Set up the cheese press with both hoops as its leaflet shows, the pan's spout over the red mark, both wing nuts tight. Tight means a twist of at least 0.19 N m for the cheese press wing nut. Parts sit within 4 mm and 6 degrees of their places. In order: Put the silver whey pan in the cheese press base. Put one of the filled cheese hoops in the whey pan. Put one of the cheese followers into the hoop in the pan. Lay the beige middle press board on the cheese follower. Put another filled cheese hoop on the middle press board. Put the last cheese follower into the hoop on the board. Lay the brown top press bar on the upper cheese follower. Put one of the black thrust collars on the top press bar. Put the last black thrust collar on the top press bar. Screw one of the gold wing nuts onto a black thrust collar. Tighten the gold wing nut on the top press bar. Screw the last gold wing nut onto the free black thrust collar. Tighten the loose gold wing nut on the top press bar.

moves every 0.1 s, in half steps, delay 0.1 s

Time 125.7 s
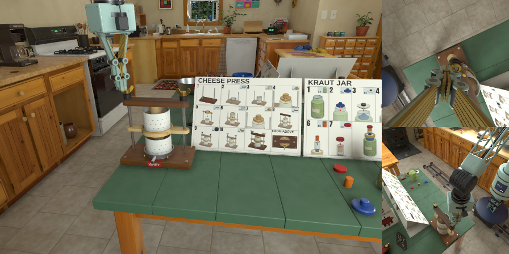C524 R440552454500600500566499576000e435407351

R482500551499488502500
R506504551499488502500
R521502543502488501500
R538502532504488501500
R550502513502490501500
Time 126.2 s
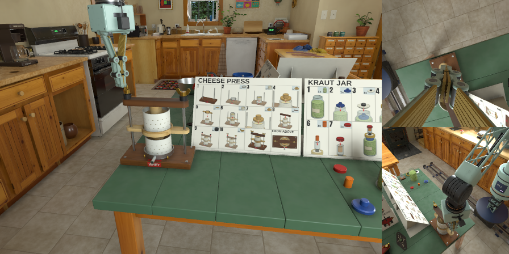C524 R439552466500600499556501583000e433416360

R555500494502490501500
R548500477502488501500
R537498460503488499500
R523500453501490498500
R500500451501490498500
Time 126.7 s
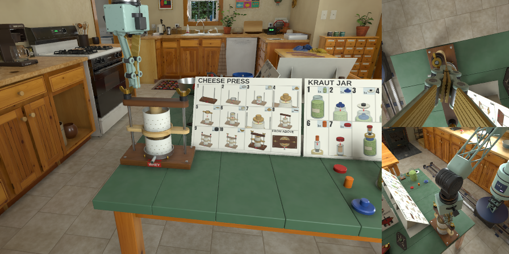C524 R451552461499600500547500588000e440414358

R482500455498488499500
R463498466496488499500
R451500483496488499500
R446500502498488499500
R449500518497488501500
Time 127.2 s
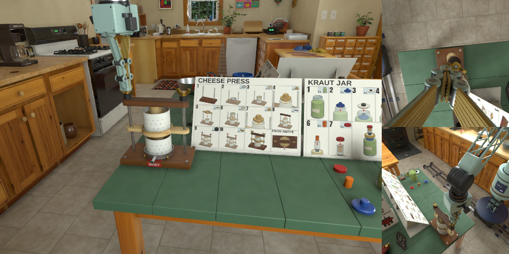C524 R444552453500600501537499593000e437407351

R460502535497488501500
R476502545499488502500
R496500547499490502500
R515502548502490501500
R533504539502488501500
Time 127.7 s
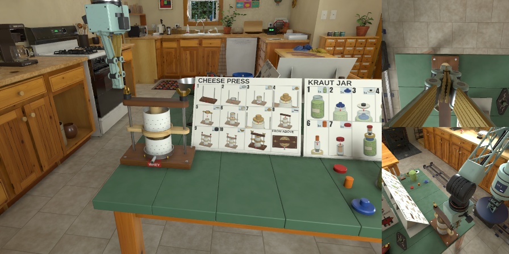C524 R437552463500600499527501596000e432413357

R547500523502488501500
R554500504504488501500
R552500484504488501500
R543500468502490501500
R528500457501490498500
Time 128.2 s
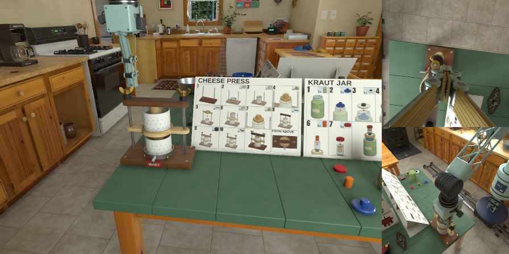C524 R449552465499600500516500599000e439417360

R506500451501488498500
R487498451499488497500
R469500462498488499500
R455500476498488499500
R448500492498488499500
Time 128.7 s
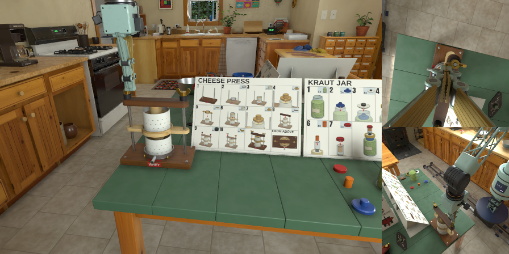C524 R447553454500600501505499600000e439408352

R445500511498490499500
R454500528497490501500
R468500542497488501500
R492502548499488502500
R506502549501488503500
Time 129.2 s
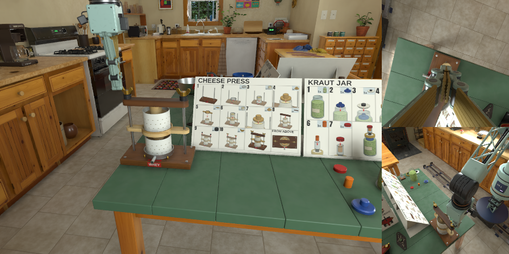C524 R436552459501600499494501600000e432411355

R528502541501488503500
R545502528502488501500
R553502512504490501500
R551500499504490501500
R529494495
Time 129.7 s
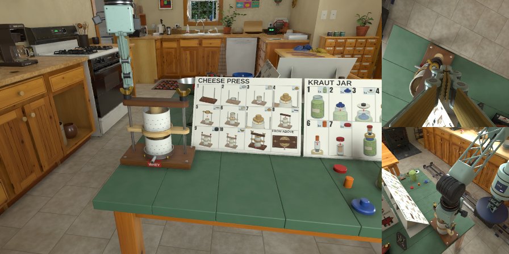C524 R446553467500600499484501599000e437418361

R506488500503498499500
R495482502
R493480502
R497488501
hold
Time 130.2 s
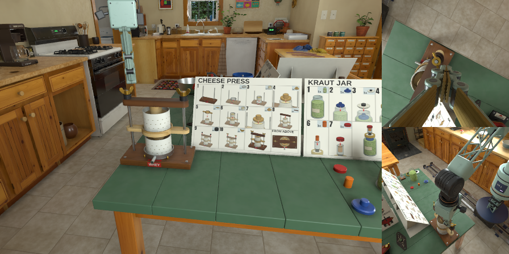C524 R447549467500600500482500598000e438416359

R500500500
hold
hold
hold
R496500492500496500540
R493500485500492500540
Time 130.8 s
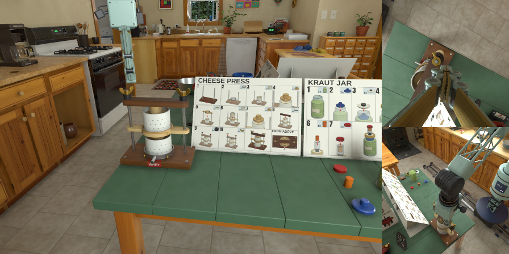C524 R447549467500600500481500598000e438416359

R488498479500488500540
R488500475500486500540
R490504475498488499535
R491510482498490499500
R494520492
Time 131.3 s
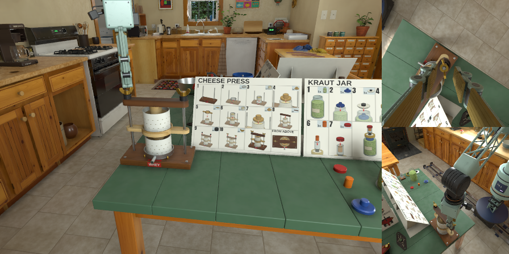C524 R444549461500600500471500596045e437412356

R499526496
R500526500
R499520502
R500510500
R500504500
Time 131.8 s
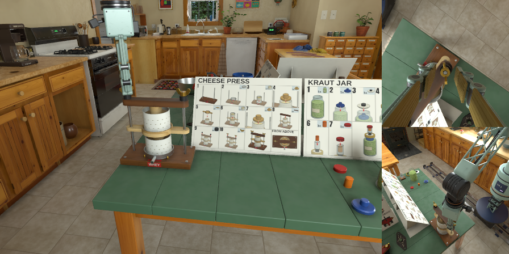C524 R444555460500600500469500595046e436413357

hold
hold
R500500500500500500460
R500500500500500500460
R500500500500500500460
R500500500500500500464
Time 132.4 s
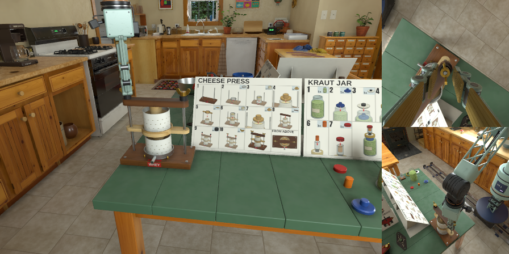C524 R444555460500600500469500595028e436413357

hold
hold
R500500500502504501500
R500500500502530501500
R500500500500558500500
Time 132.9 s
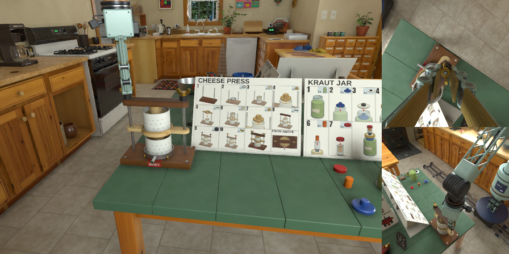C524 R444555460500600500473500596020e436413357

R500500500498570499500
R500500500500572500500
R500500500500572500500
R500500500499572502500
R500500500500572500500
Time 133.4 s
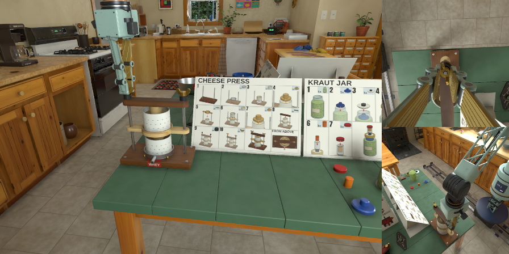C524 R444555460500600500539500592019e436413357

R500500500500570500500
R500500500500554500500
R500500500500534500500
R500500500500518500500
hold
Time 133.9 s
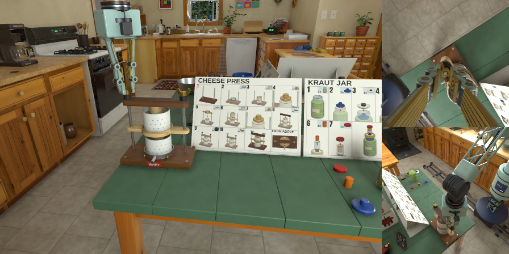C524 R444555460500600500577500564020e436413357

hold
R500500500500504500540
hold
hold
hold
hold
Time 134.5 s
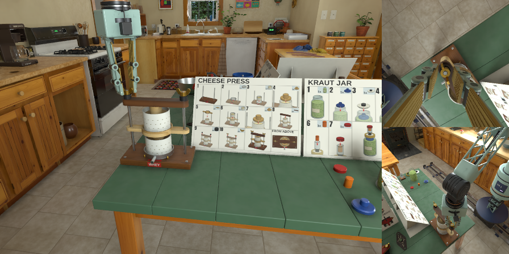C524 R444555460500600500578500563042e436413357

hold
R500498500
R500486500
R501468498
R500446487
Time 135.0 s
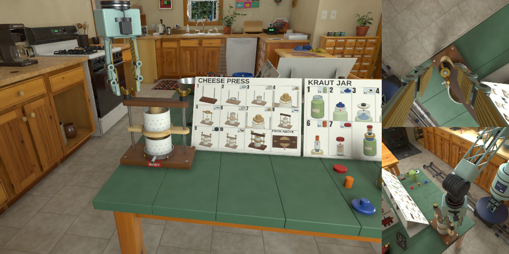C524 R444554460500600500578500562060e436413357

R498430474500502500500
R494428451
R490438433500502500500
R486456419
R484468418497498501500
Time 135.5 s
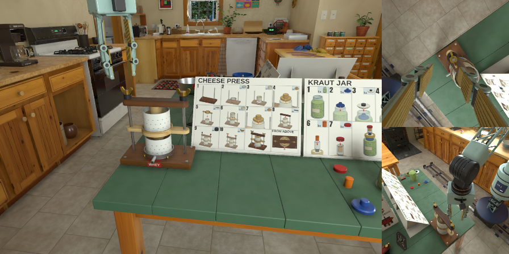C524 R443538450500600501579499561060e435400344

R486482436
R489490458
R494498481
hold
hold
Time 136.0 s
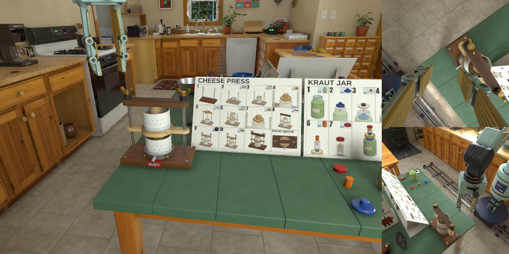C524 R440533435500600502578499562060e434390331

hold
hold
hold
hold
hold
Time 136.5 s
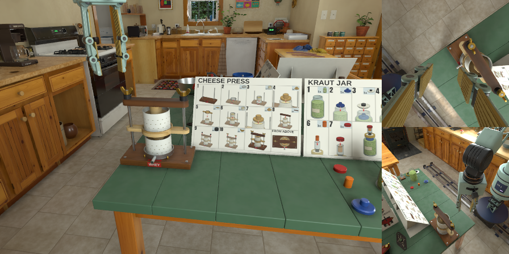C524 R440533435500600500578500562060e434391332

hold
hold
hold
hold
hold
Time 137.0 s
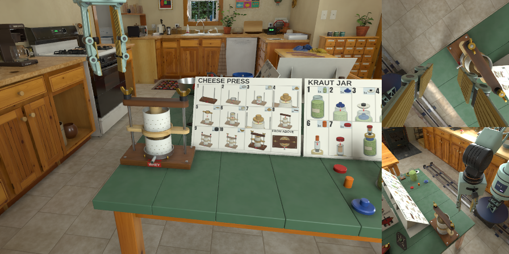C524 R440533435500600500578500562060e434391332

hold
hold
hold
hold
hold
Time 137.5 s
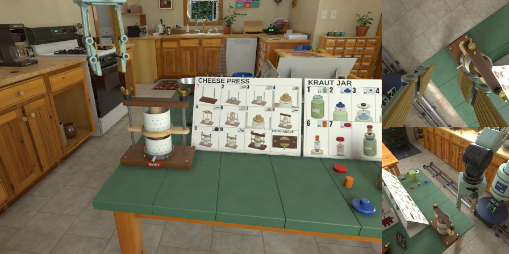C524 R440533435500600500578500562060e434391332

done
